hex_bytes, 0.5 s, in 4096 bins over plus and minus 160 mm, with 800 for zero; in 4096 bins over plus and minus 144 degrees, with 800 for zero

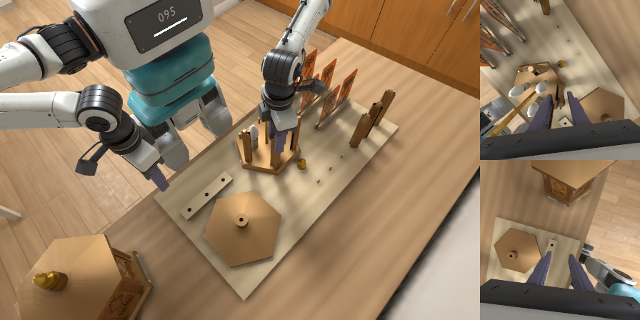R -255 567 296, 0 100 0, -79 0 62, 44. L 51 620 427, 0 100 0, 25 0 -97, 38. Base. Camera 781, -7 85 52, 100 8 0

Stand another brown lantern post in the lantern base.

800800800800800800A898238066518028017EEB4A800800800
